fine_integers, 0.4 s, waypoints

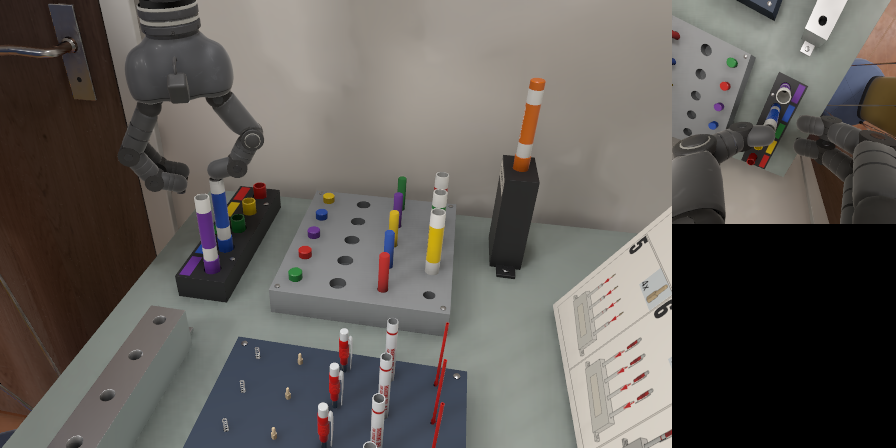R 515 0 97, 2 0 -100, -100 -9 -2, 23, tips 0 -22 155, 15 24 160, -15 23 160. Camera 633 -598 418, 6 83 -55, 100 -8 -1
51474,49,9738,-23034,21091,-256,2265,0,-2191,15527,1517,2375,16019,-1517,2275,15964

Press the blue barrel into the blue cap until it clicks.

51453,-74,10889,-23148,21198,-100,3165,0,-3119,16459,1517,2393,16033,-1517,2304,15978
